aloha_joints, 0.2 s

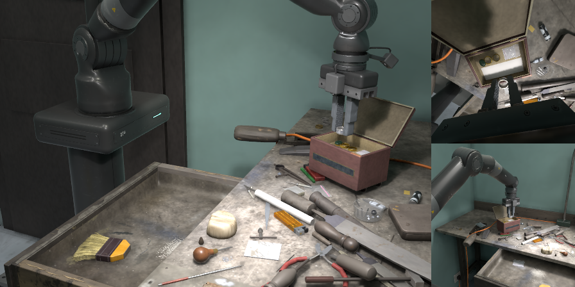R joints 18 46 13 70 -11 66 -62, 742 -138 125, -1 -1 -100, 84 -55 -1, 21. Camera 906 -1108 453, -39 85 -36, 91 42 0
[0.320, 0.810, 0.223, 1.216, -0.185, 1.144, -1.079, 0.19]

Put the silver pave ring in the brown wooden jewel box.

[0.304, 0.822, 0.224, 1.208, -0.185, 1.138, -1.064, 0.00]
